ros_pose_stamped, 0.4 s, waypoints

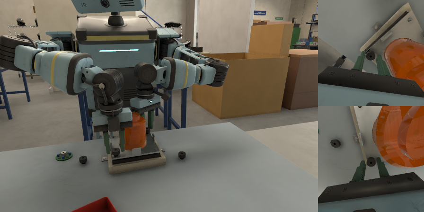R 526 -71 74, 0 1 -100, -4 100 1, 33. L 400 58 74, 0 0 -100, 53 -85 0, 33. Base. Camera 1128 -97 404, -91 26 -31, 28 96 -1
right_pose: {position: {x: 0.5265, y: -0.0708, z: 0.0736}, orientation: {x: 0.018, y: -1.000, z: -0.006, w: 0.000}}
right_gripper: {position: 0.0326}
left_pose: {position: {x: 0.3997, y: 0.0577, z: 0.0742}, orientation: {x: 0.961, y: 0.277, z: -0.002, w: 0.001}}
left_gripper: {position: 0.0332}
base: {forward: 0.0000, left: 0.0000, turn_left: 0.000}

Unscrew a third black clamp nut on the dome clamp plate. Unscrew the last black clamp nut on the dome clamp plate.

right_pose: {position: {x: 0.5255, y: -0.0701, z: 0.0732}, orientation: {x: -0.433, y: -0.901, z: -0.002, w: 0.001}}
left_pose: {position: {x: 0.3996, y: 0.0586, z: 0.0738}, orientation: {x: 0.983, y: -0.183, z: -0.003, w: 0.003}}
base: {forward: -0.0002, left: 0.0002, turn_left: 0.000}
